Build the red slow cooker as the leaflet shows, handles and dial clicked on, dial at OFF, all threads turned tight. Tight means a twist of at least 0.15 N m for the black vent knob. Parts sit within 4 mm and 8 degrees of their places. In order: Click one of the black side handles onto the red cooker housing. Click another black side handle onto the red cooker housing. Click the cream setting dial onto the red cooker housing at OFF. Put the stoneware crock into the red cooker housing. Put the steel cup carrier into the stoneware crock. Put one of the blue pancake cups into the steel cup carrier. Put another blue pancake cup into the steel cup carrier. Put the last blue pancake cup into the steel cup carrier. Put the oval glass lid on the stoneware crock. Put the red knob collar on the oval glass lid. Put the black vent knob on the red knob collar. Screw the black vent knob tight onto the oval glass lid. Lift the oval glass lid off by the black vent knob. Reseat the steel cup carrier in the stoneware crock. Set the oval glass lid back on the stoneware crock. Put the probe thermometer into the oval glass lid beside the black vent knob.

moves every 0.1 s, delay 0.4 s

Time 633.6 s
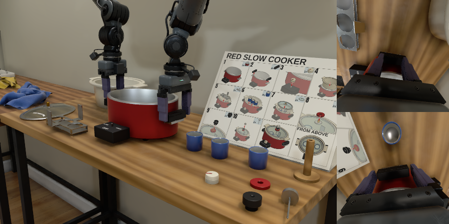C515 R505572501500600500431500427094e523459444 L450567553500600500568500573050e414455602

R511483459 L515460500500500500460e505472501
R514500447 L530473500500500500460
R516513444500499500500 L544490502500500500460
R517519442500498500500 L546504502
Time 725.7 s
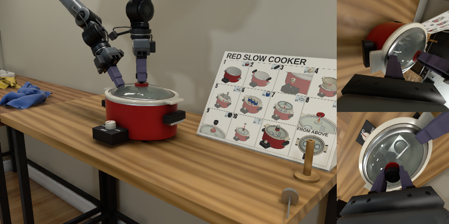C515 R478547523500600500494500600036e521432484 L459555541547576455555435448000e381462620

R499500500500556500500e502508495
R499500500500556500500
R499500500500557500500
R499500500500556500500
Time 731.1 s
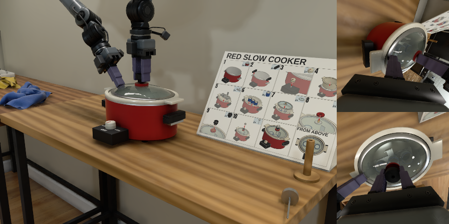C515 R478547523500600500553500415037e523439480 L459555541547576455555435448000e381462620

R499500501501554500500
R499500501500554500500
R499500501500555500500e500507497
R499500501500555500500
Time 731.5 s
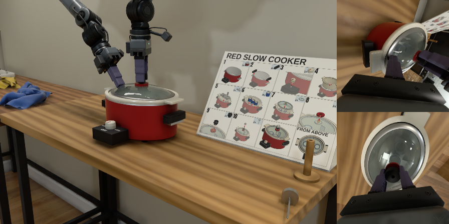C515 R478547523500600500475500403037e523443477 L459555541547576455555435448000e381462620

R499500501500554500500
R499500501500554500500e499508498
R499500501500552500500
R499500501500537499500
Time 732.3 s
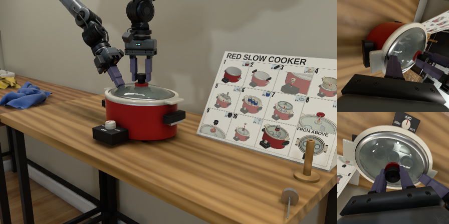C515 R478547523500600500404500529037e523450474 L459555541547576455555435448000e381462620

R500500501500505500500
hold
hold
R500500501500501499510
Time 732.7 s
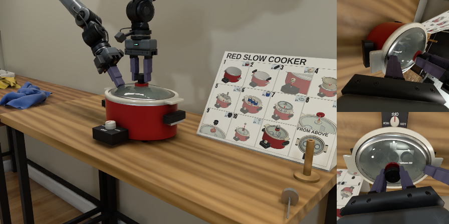C515 R478547523500600500413500550037e523451473 L459555541547576455555435448000e381462620

hold
hold
R500500501500500500500
hold
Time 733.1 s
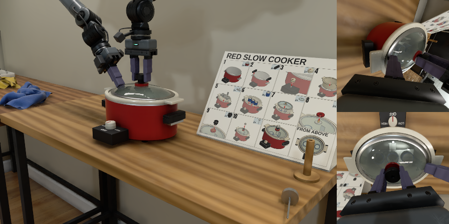C515 R478547523500600500415500553037e523451473 L459555541547576455555435448000e381462620

hold
hold
hold
R500500500500477500500e500495503
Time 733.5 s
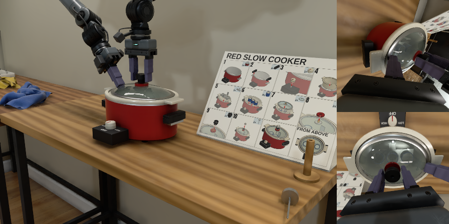C515 R478547524500600500415500553047e523451473 L459555541547576455555435448000e381462620

R500500500500452500500
R499500500500444500500e500492505
R499500499500444500500
R500499500500444500500e500490505
R500500499500444500500
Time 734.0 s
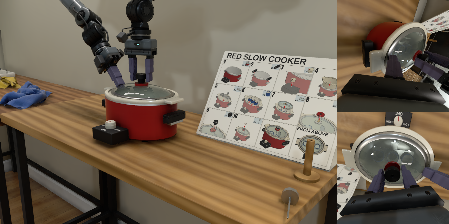C515 R478547524500600500405500530047e523451474 L459555541547576455555435448000e381462620

R500500499500444500500
R500500499500448500485e499491505
R500500500500468500500
R499500500500489500500
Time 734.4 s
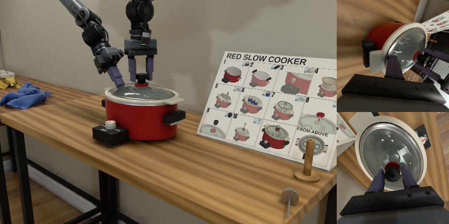C515 R478547524500600500415500447047e523447476 L459555541547576455555435448000e381462620

hold
hold
hold
R500500500500504500500
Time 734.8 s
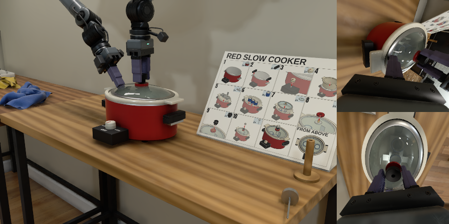C515 R478547524500600500461500408039e523443477 L459555541547576455555435448000e381462620

R500500500500522500500
R500500500500541500500
R500500500500549500500e500506497
R500500500500551500500
R500500500500551500500
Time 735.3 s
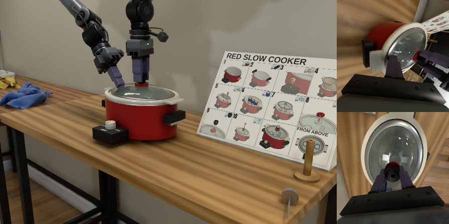C515 R478547524500600500459500409036e523444477 L459555541547576455555435448000e381462620

R500500499500551500500e500507496
R499500499500551500500
R499500499500549500500
R499500500500535500500
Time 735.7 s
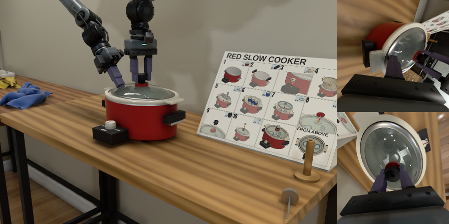C515 R478547524500600500410500456036e523447476 L459555541547576455555435448000e381462620

R499500500500520500500
R499500500500511500500
R499500500500507500500
R499500500500505500500e500496503
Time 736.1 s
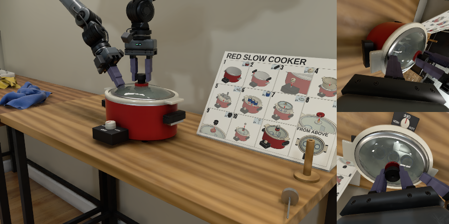C515 R478547524500600500405500532036e523451474 L459555541547576455555435448000e381462620

R499500500500503500500e500496503
Re499500502
hold
R499500500500500500500
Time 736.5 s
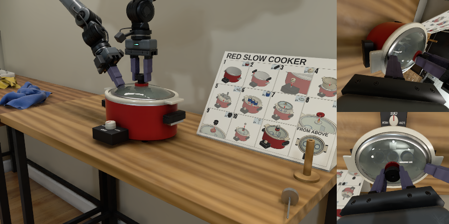C515 R478547524500600500415500552036e523452473 L459555541547576455555435448000e381462620

hold
R499500500500500500511
hold
hold
hold
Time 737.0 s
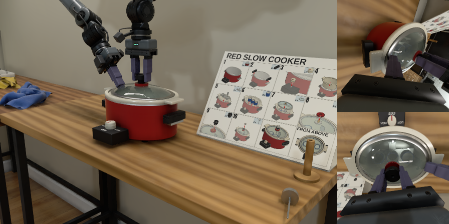C515 R478547524500600500416500555036e523451473 L459555541547576455555435448000e381462620

hold
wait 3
R500500499500475500500
R500500499500451500500
R499500500500444500500e500492505
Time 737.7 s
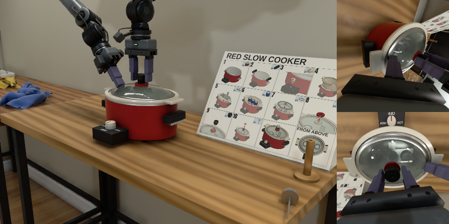C515 R478547524500600500416500555047e523451473 L459555541547576455555435448000e381462620

R499500499500443500500
R500500500500443500500e500489506
R500500499500443500500
R500499500500443500500
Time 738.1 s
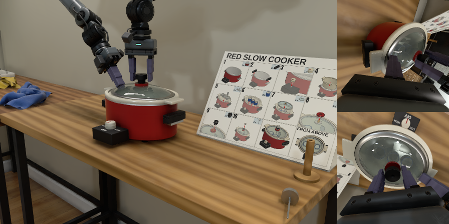C515 R478547524500600500401500510047e523450474 L459555541547576455555435448000e381462620

R500500499500447500484
R500501499500468500500e499494504
R499500499500489500500
R500500500
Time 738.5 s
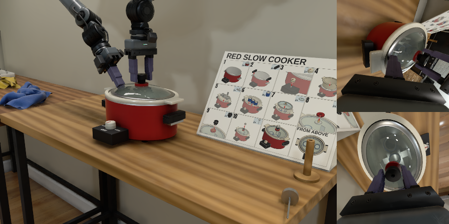C515 R478547524500600500429500430047e523446476 L459555541547576455555435448000e381462620

hold
hold
R500500500500504500500
R500500500500522500500
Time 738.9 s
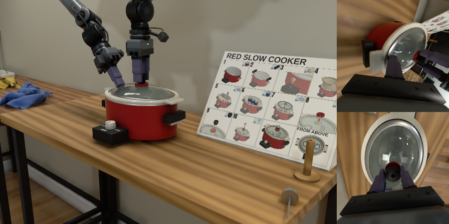C515 R478547523500600500462500407037e523443477 L459555541547576455555435448000e381462620

R500500500500541500500
R500500500500549500500e499507498
R500500500500551500500
R500500500500551500500
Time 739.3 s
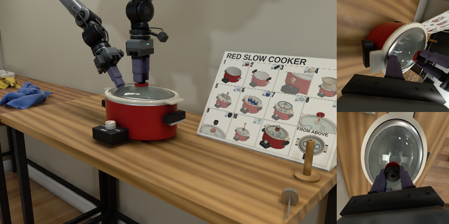C515 R478547523500600500455500410037e523443477 L459555541547576455555435448000e381462620

R500500500500551500500
R500500499500551500500e499506498
R499500499500548500500
R499500499500535500500
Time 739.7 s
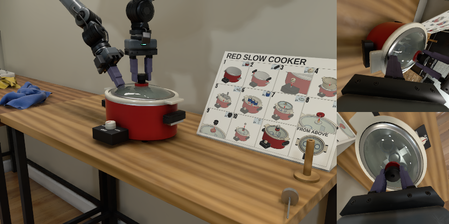C515 R478547524500600500406500465037e523447475 L459555541547576455555435448000e381462620

R499500500500520500500
R499500500500511500500
R499500500500507500500
R499500500500505500500
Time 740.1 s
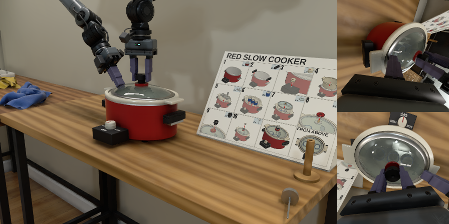C515 R478547524500600500407500536037e523450474 L459555541547576455555435448000e381462620

R499500500500503500500
hold
R499500500500500500500
hold
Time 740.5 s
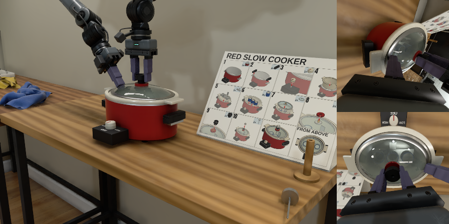C515 R478547524500600500414500552037e523451473 L459555541547576455555435448000e381462620

hold
R499500500500500500510
hold
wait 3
R500500499
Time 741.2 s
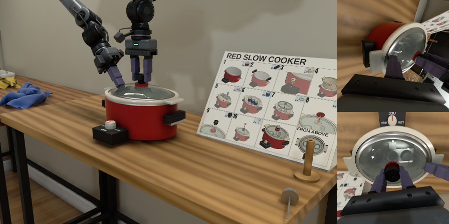C515 R478547524500600500416500554037e523452473 L459555541547576455555435448000e381462620

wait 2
R500500499500476500500e500494503
R500500499500451500500
R500500500500444500500
R499500500499444500500e500491507
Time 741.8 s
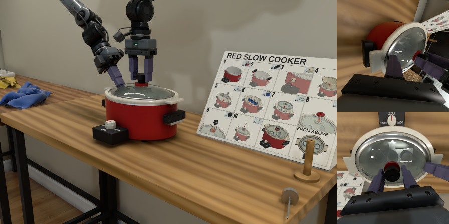C515 R478547524500600500416500554047e523452473 L459555541547576455555435448000e381462620

R499500500500444500500
R500500500500443500500
R500500499500443500500e499489506
R500500500500448500485
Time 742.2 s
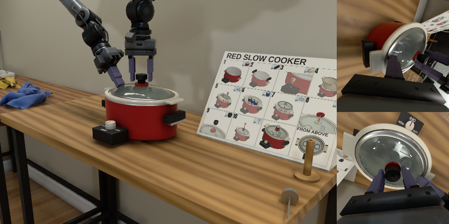C515 R478547523500600500400500499047e523449474 L459555541547576455555435448000e381462620

R500500499500468500500
R499500499500489500500
hold
R500500500500500500500
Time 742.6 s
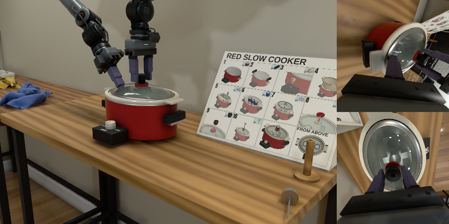C515 R478547524500600500437500422047e523445477 L459555541547576455555435448000e381462620

hold
R500500500500504500500
R500500500500522500495
R500500500500541500500
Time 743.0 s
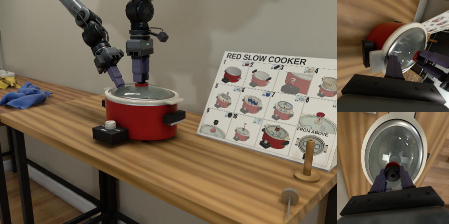C515 R478547523500600500461500408037e523443477 L459555541547576455555435448000e381462620

R500500500500549500500e501506496
R500500500500550500500
R500500500500551500500
R500500499500551500500e500507496
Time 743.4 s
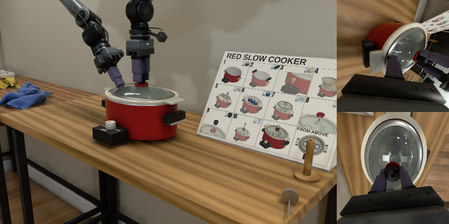C515 R478547524500600500448500414037e523444477 L459555541547576455555435448000e381462620

R499500499500551500500
R499500499500548500500
R499500499500535500500
R499500500500520500500
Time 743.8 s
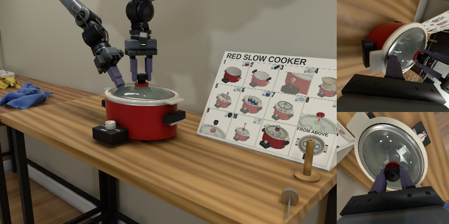C515 R478547524500600500403500475037e523448475 L459555541547576455555435448000e381462620

R499500500500512500500e500499501
R499500500500509500500
R499500500500506500500
R499500500500505500500
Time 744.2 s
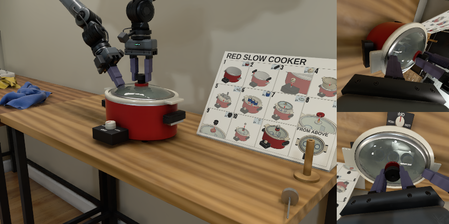C515 R478547524500600500409500540037e523451473 L459555541547576455555435448000e381462620

hold
hold
R499500499500501500510
hold
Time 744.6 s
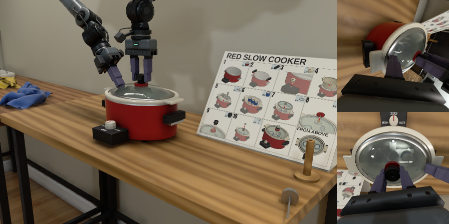C515 R478547524500600500414500552037e523451474 L459555541547576455555435448000e381462620

hold
hold
hold
R500500500
hold
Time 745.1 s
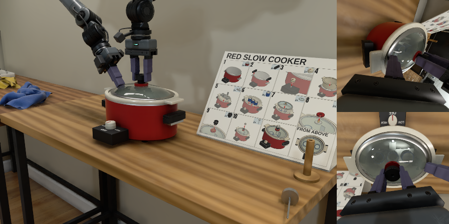C515 R478547524500600500415500553037e523451473 L459555541547576455555435448000e381462620

hold
R500500499500500500480 L498495501
L495485504
L490476511
R500500501 L484475516e480477511
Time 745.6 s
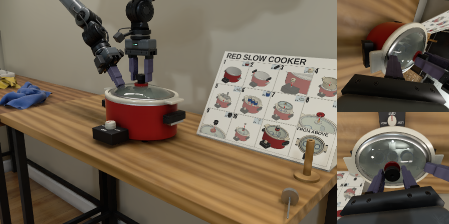C515 R478547524500600500416500554047e523451474 L459555541547576455555435448000e381462620

L486479514
L490486509
L495494504
hold
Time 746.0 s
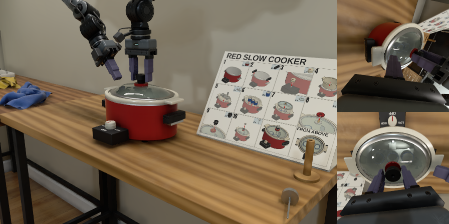C515 R478547523500600500416500554047e523451473 L455548545547576456556436448000e378458622

hold
hold
hold
L500500500
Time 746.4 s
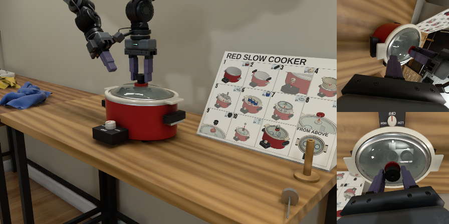C515 R478547523500600500416500554038e523451474 L451542548547577456556436448000e371452625

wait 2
R501486500e502488500 L500493500499493507500
R504471498e504469500 L501487499497485514540
R519464491e507464483 L505486497497477519540
R533466482 L507491492497471523540
R544476475 L511501486498468524540
R550487473e502478449 L515510484499467523540e559499474
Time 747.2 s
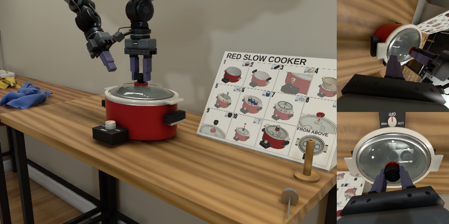C515 R478545523500600500416500554037e524449474 L451541548545578457561438451000e372451625

R552493472 L517516480500465522540
R553493473 L519519479502464520540
R552493471e493496458 L519521478504464518500
R552492472e492495463 L518521479506463517500
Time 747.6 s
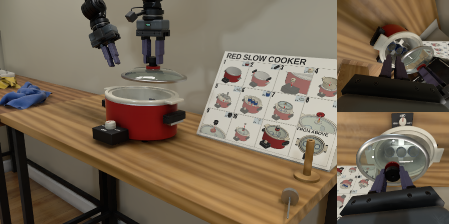C515 R491532517500600500416500554037e527437459 L454538545533589470591461486021e389447621

R551492473e492497468 L516520482507463515500
R547493475 L513519485508466512500
R535495481 L510520489506479508500
R523496488 L507521492503491503500
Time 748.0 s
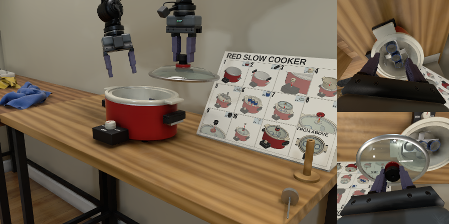C515 R514529504500600500416500554037e525432438 L462546536516598485593490537075e414452604

R511498495 L504515497501497500500
R504498499 L502508499
L500504500500500500500
hold
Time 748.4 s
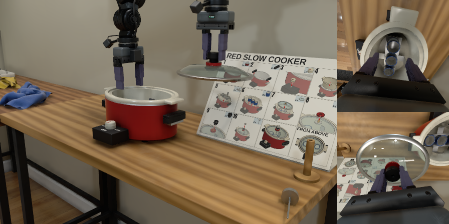C515 R534527493500600500416500554037e522432426 L468555529501600499567500574075e427459583

hold
hold
hold
R500499500
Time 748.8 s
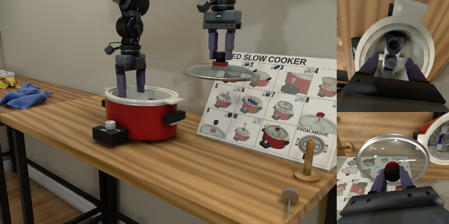C515 R537526492500600500416500554037e522432425 L469560528500600500565500576075e428462580

L501501500
L501511500500501500500
L501523499500502500500
L501529499
L500530500
L501529500e499513491
L501527500e500512490
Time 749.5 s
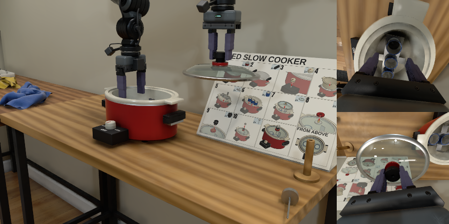C515 R537526492500600500416500554037e522432425 L469562528500600500565500576075e428463580

L500522500
L500515500
L500507500
hold
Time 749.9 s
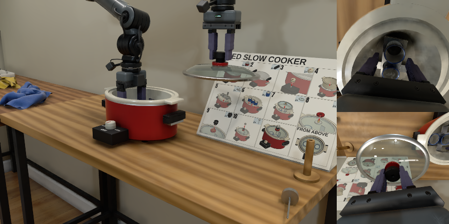C515 R537526492500600500416500554037e522432425 L469575528500600500566500575075e427469575

hold
L501500500500500500475
hold
hold
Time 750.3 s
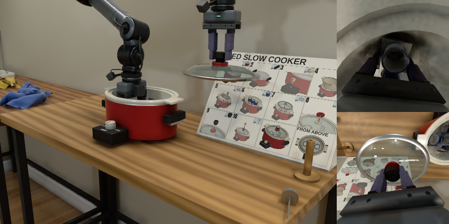C515 R537526492500600500416500554037e522432425 L469582527500600500566500575075e427473573

hold
L500500500
hold
hold
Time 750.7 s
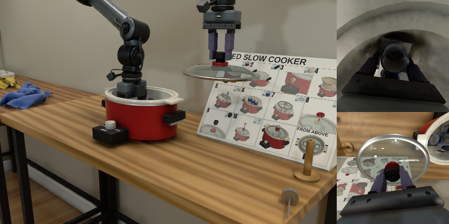C515 R537526492500600500416500554037e522432425 L470582527500600500566500575068e427473573

hold
L500484500
L500467500
L503452502
L503445503e504469518
L503454503e503473514
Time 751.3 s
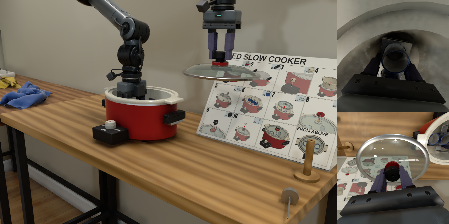C515 R537526492500600500416500554037e522432425 L469581527500600500566500575062e427473573

L502471504e501483509
L501489502e500493504
L502500501
hold
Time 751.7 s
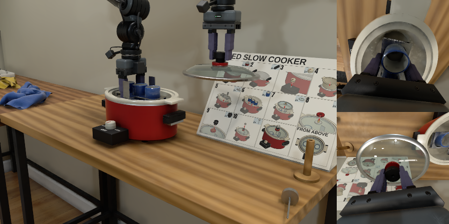C515 R537526492500600500416500554037e522432425 L470560528500600500566499575062e428463580

hold
hold
L500500500
hold
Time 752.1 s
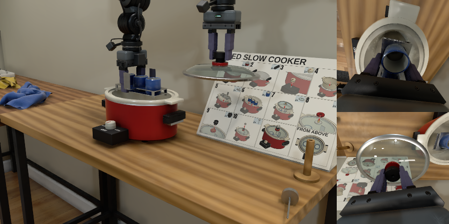C515 R537526492500600500416500554037e522432425 L470557529500600501566500575062e429459581

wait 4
L502499500
hold
hold
hold
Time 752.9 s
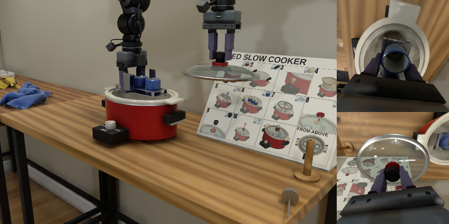C515 R537526492500600500416500554037e522432425 L470557529500600500566500575062e429459581

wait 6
L500510500
L500522499
L500526499
L501525499
